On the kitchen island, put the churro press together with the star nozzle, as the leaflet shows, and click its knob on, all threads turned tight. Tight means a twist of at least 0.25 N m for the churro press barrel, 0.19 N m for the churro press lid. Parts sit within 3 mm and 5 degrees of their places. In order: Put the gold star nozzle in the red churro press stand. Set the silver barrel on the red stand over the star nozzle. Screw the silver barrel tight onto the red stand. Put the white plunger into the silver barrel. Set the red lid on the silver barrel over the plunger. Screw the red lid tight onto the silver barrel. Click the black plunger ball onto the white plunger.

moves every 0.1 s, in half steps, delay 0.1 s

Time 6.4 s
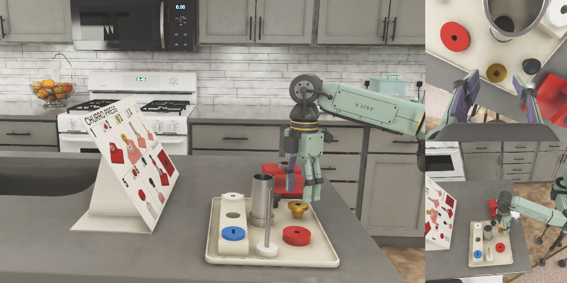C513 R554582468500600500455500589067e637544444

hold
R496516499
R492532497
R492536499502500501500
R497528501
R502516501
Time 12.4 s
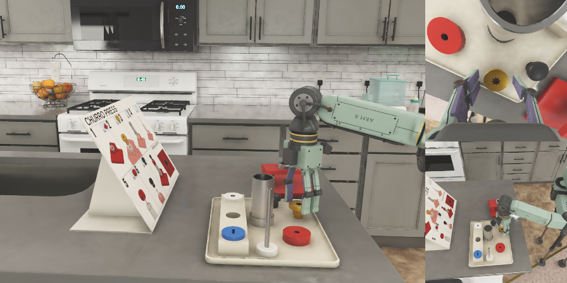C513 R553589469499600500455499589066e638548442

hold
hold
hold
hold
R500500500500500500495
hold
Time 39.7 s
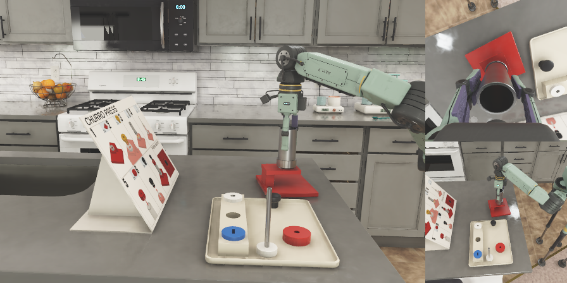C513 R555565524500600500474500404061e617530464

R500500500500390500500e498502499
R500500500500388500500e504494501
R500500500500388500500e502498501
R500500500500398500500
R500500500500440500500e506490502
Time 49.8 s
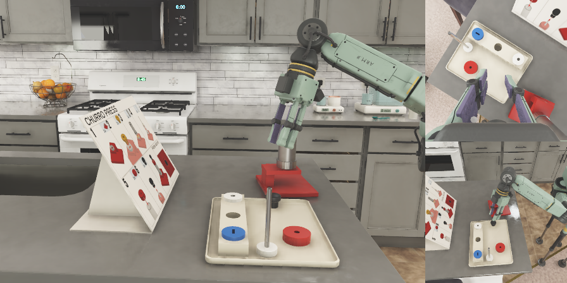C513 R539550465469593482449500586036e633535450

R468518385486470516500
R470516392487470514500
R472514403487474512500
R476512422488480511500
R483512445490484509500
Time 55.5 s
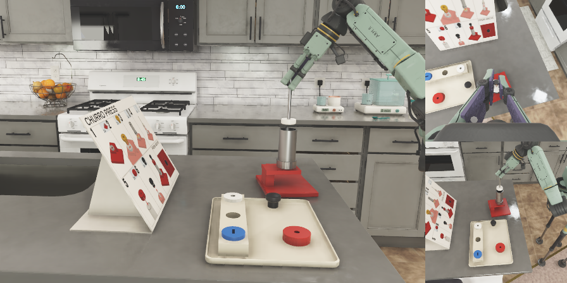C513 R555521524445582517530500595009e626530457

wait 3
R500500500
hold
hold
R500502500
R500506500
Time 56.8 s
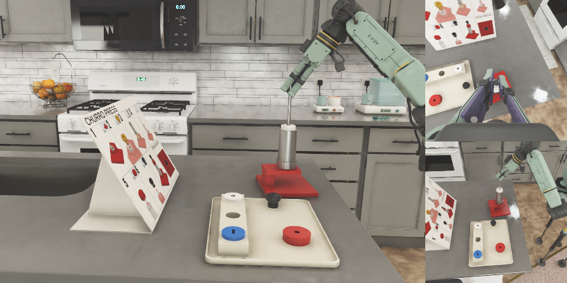C513 R556525524445582518532500595009e625534455

hold
hold
R498522499
R498540499
R498552499
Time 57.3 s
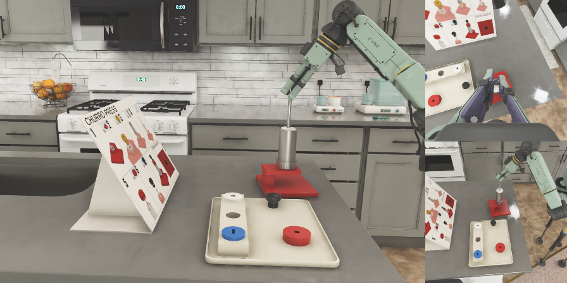C513 R556528524445581518532500595009e625535454

R497556501
R497560501
R498560499501500498500
R498552499
R497544501
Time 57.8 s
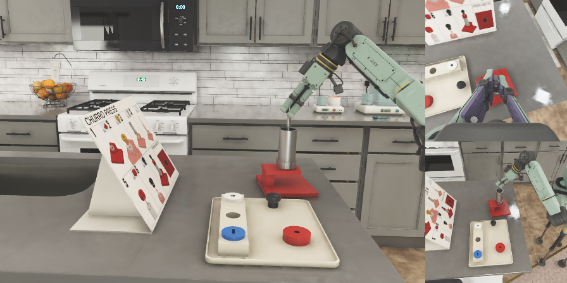C513 R556541524445581518531500595009e626543450

R497536501
R497530501
R497528501
R497526501
hold
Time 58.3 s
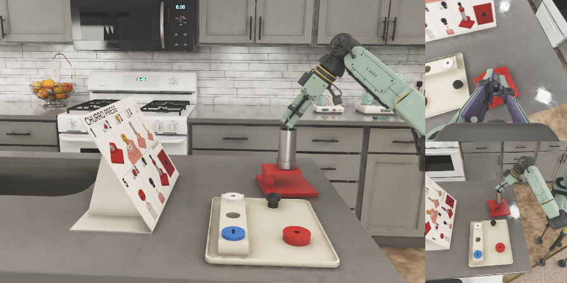C513 R556548524445582518532500595009e627547448

hold
R497514501
hold
R497512501
R499506502
R499502502499500497529
R499500502
hold
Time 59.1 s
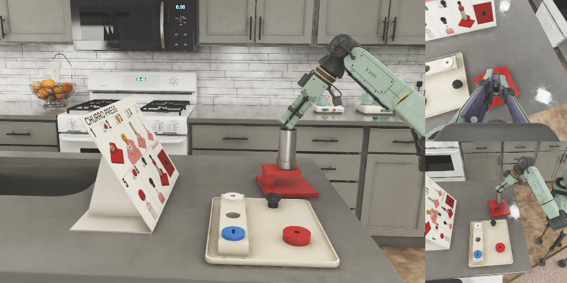C513 R556549524446582518531500595012e627548448

hold
hold
hold
hold
hold
R486484504500496500500
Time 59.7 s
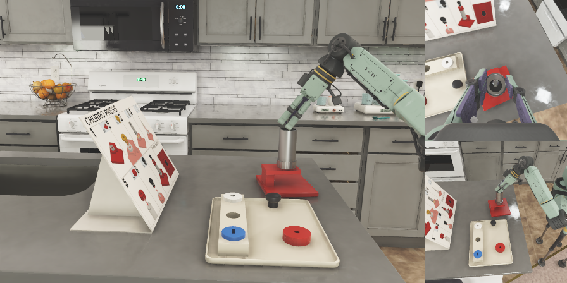C513 R556548525446582518532500595038e627547448

R470470502500492500500
R453480482499482496500
R443500451499470491534
R453516416498466489500
R470526390496468486500
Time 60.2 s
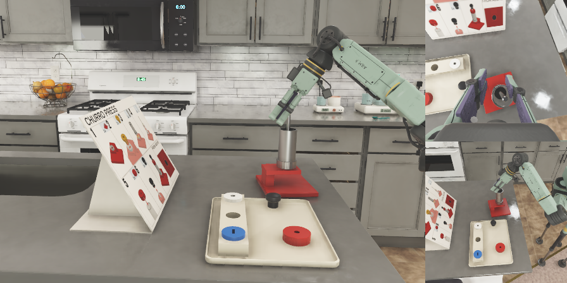C513 R546545520447584510518499598039e624541452

R483532378499468485500
R487536379500468483500
R492542383500468483500
R499546387501470484500
R505550389503470484500
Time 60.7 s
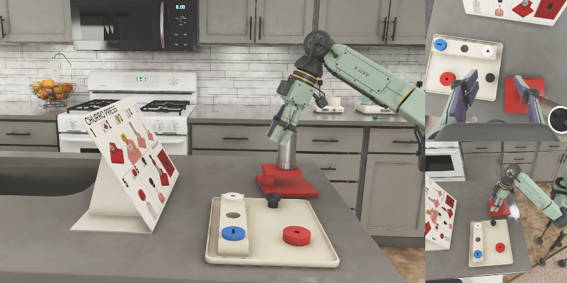C513 R541554488460592495488500599072e630543447

R507554388503470484500e536500483
R513558390503472486500e538498483
R515558395503474486500
R517562398505474487500
R517562402506474487500
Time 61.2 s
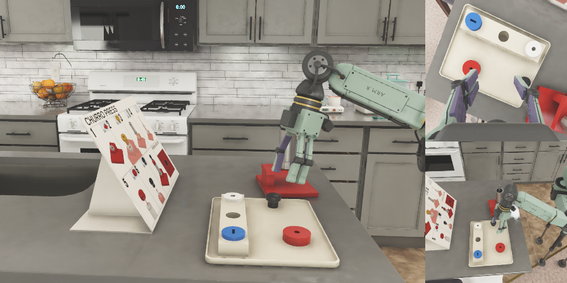C513 R543569458476597490462500592072e638546443

R514560429503480491500
R509558450502488494500
R502548475501494498500
R501536490
R501518498
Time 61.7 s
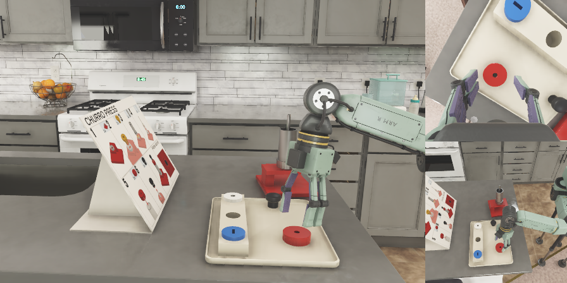C513 R546585440485599491447499585072e641554439

R500506500
hold
hold
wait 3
R500514500
R502530501
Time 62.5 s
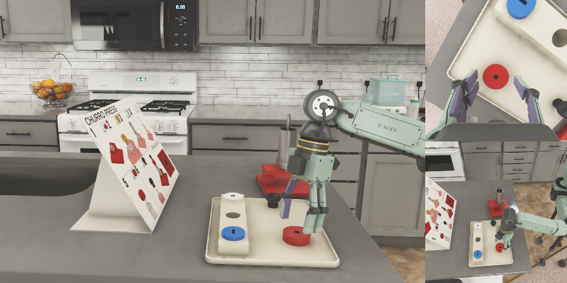C513 R547588440485598491447500585072e642555439

R502532501
R500524500
R500514500
hold
hold
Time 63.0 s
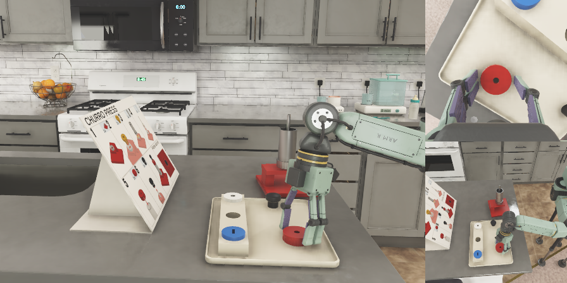C513 R547594440485598491447500585072e643558438

R499500502500500500481
hold
hold
hold
hold
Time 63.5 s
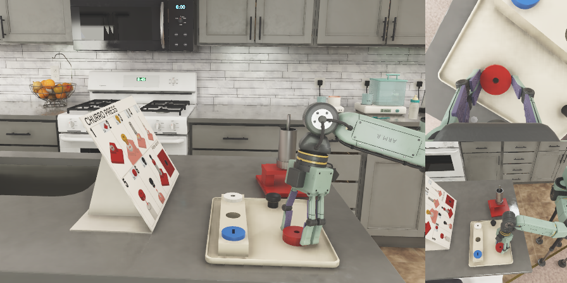C513 R547594440485598491447500585059e643558438

hold
hold
hold
R500500500500500500490
hold
hold
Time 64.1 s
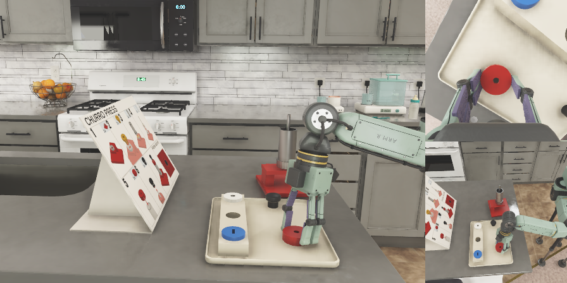C513 R547594440485598491447500585059e643558438

hold
hold
R499472502500506500500
R500444506500512500500
R502420524500520500500
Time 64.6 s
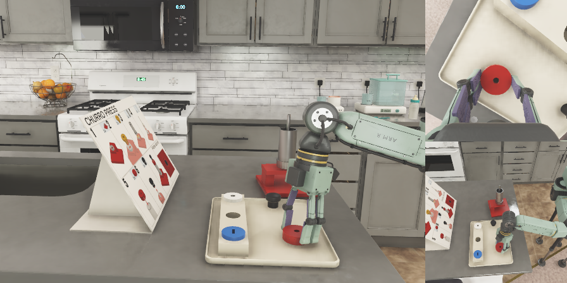C513 R547592440485598491449500586059e642557438

R505406546500528500500
R505410570500530500500
R505420589501532498500
R506430599501532498500
R508430604500532500500
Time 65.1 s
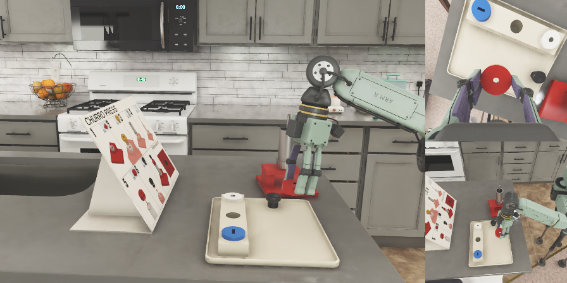C513 R548569455483598495472500596059e639546442

R509432601500530500500
R509432603500530500500
R507434602501532498500
R506432604501532498500
R507432602500530500500
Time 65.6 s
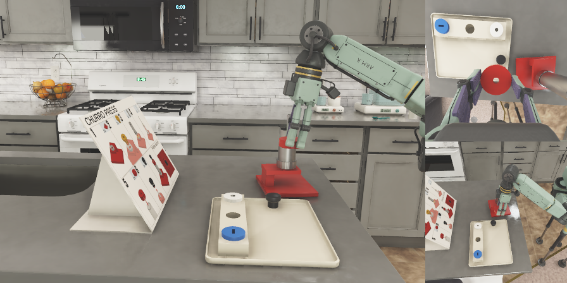C513 R550550484483598500502500600059e631536450

R509434601502530501500
R509438603502530501500
R511450597500528500500
R515480586500522500500
R519512572500516500500
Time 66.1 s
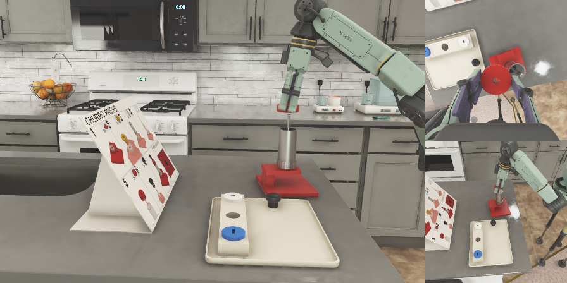C513 R553533511484599505530500596059e620526464

R517524548502508501500
R510522531502504501500
R506512515
hold
R500500500
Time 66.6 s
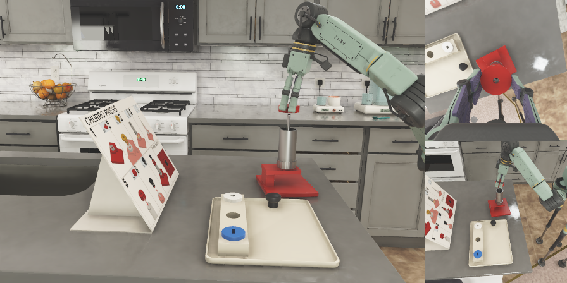C513 R556537524483598506538501593059e618527466

hold
hold
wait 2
R501510498
R501520498
R500522500
